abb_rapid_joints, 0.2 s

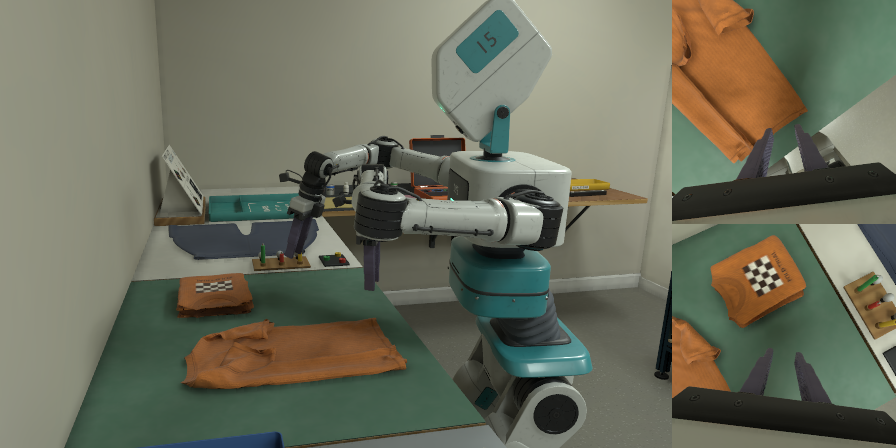R joints 101 45 -98 100 -98 84 -101, 541 -240 946, 27 -9 -96, -41 -91 -3, 40. L joints 96 17 -87 112 98 -86 79, 337 -12 942, -2 -10 -100, -28 -95 10, 40. Torso joints 332. Base. Camera 437 1279 1416, -1 -97 -25, -100 1 1
T_ROB_R: MoveAbsJ [101.0,45.2,-97.8,99.6,-98.1,83.8,-100.9], vmax, fine, tool0;
T_ROB_R: g_MoveTo 40.3;
T_ROB_L: MoveAbsJ [95.7,17.2,-87.4,112.1,97.6,-86.2,78.7], vmax, fine, tool0;
T_ROB_L: g_MoveTo 40.1;
Set_torso [332.1];
Set_base [0.0,0.0,0.0];

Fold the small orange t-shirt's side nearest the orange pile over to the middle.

T_ROB_R: MoveAbsJ [101.0,44.9,-97.8,99.3,-98.0,84.0,-100.8], vmax, fine, tool0;
T_ROB_L: MoveAbsJ [95.7,17.4,-87.4,112.3,97.5,-86.1,78.6], vmax, fine, tool0;
Set_base [0.0,0.0,-1.8];
